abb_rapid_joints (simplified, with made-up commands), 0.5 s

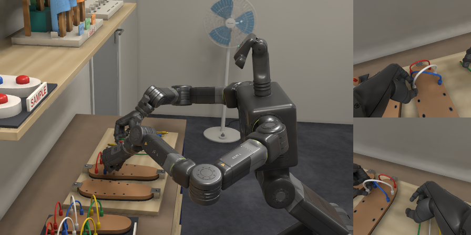R joints 82 37 -66 109 51 -74 86, 563 -57 85, 7 47 -88, 99 -15 0, 10, tips 15 29 124, 15 65 126, 6 43 74, -10 40 66, -21 39 59. L joints 85 44 -71 101 61 -61 66, 591 111 63, 1 -41 -91, -100 1 -1, 0, tips 16 -35 124, 16 -57 125, 7 -44 64, -10 -41 56, -22 -41 51. Torso joints 192. Base. Camera 469 1746 911, -6 -93 -37, -100 5 3
T_ROB_R: MoveAbsJ [82.4,37.3,-66.5,109.3,50.7,-73.8,86.4], v10, fine, tool0;
T_ROB_R: g_MoveTo 10.1;
T_ROB_R: Set_thumb [14.6,28.9,124.3];
T_ROB_R: Set_index [15.1,64.6,125.5];
T_ROB_R: Set_middle [6.3,43.5,74.1];
T_ROB_R: Set_ring [-9.6,39.9,65.7];
T_ROB_R: Set_little [-21.3,39.1,59.3];
T_ROB_L: MoveAbsJ [84.8,44.1,-71.2,101.4,61.4,-61.5,65.8], v10, fine, tool0;
T_ROB_L: g_MoveTo 0.1;
T_ROB_L: Set_thumb [15.5,-35.2,123.8];
T_ROB_L: Set_index [16.0,-56.6,124.8];
T_ROB_L: Set_middle [6.8,-43.9,63.6];
T_ROB_L: Set_ring [-10.2,-41.1,56.5];
T_ROB_L: Set_little [-21.6,-41.1,51.3];
Set_torso [191.9];
Set_base [0.0,0.0,0.0];

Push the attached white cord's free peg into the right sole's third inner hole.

T_ROB_R: MoveAbsJ [82.4,37.3,-66.5,109.2,50.7,-73.7,86.3], v10, fine, tool0;
T_ROB_R: g_MoveTo 10.2;
T_ROB_R: Set_thumb [14.1,28.9,124.3];
T_ROB_R: Set_index [15.3,64.4,124.7];
T_ROB_R: Set_middle [6.3,43.6,73.7];
T_ROB_R: Set_little [-21.1,39.5,58.7];
T_ROB_L: MoveAbsJ [84.3,44.7,-72.8,101.6,60.6,-59.7,66.4], v30, fine, tool0;
T_ROB_L: g_MoveTo 0.4;
T_ROB_L: Set_thumb [18.5,-63.8,110.8];
T_ROB_L: Set_index [21.2,-28.6,110.9];
T_ROB_L: Set_middle [6.8,-45.0,62.9];
T_ROB_L: Set_ring [-10.0,-43.4,55.6];
T_ROB_L: Set_little [-21.6,-42.1,51.3];
Set_base [0.0,0.1,0.0];
